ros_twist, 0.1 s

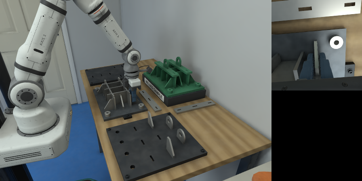R 486 102 33, 0 0 -100, 14 -99 0, 12. Base. Camera 337 -709 527, 17 86 -48, 98 -22 -3

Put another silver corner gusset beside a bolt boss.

twist: {linear: {x: 0.000, y: 0.000, z: 0.000}, angular: {x: 0.00, y: 0.00, z: 0.00}}
gripper: {position: 0.021}
cmd_vel: {linear: {x: 0.000, y: 0.000}, angular: {z: 0.00}}
